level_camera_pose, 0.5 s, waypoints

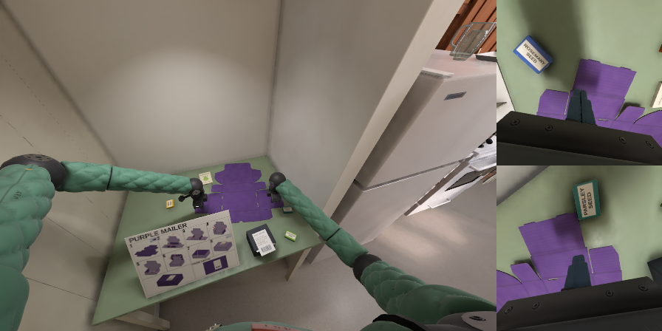R 152 842 617, -1 99 11, 9 11 -99, 0. L -275 843 577, -1 99 11, -9 -11 99, 0. Base. Head -5 41. Camera 914, 0 67 75, 100 0 0
R538710404499599511509511401000 L431711394499599511491489599000 B500500500 E500500

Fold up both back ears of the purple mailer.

R538711442499599510509510401000 L431712432499599510491490599005
